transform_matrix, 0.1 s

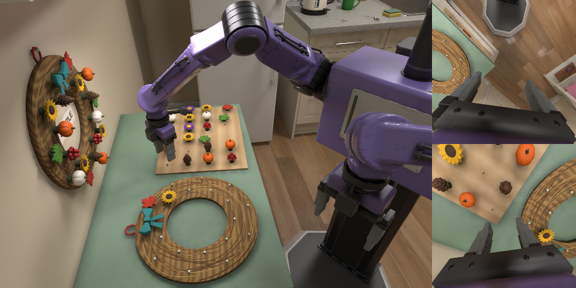R 430 -523 102, 0 1 -100, -5 100 1, 52. L 383 54 253, 0 0 -100, 0 100 0, 94. Base. Camera 769 146 738, -49 -59 -64, -74 67 -5
right matrix: -0.999 -0.048 0.003 0.430 -0.048 0.999 0.011 -0.523 -0.004 0.011 -1.000 0.102; gripper: 0.052
left matrix: -1.000 -0.002 0.000 0.383 -0.002 1.000 -0.001 0.054 0.000 -0.001 -1.000 0.253; gripper: 0.094
base: 0.000 0.000 0.000

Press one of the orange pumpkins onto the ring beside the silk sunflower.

right matrix: -0.999 -0.048 0.000 0.396 -0.048 0.999 0.003 -0.575 0.000 0.003 -1.000 0.090
left matrix: -1.000 -0.002 0.000 0.383 -0.002 1.000 0.000 0.054 0.000 0.000 -1.000 0.253
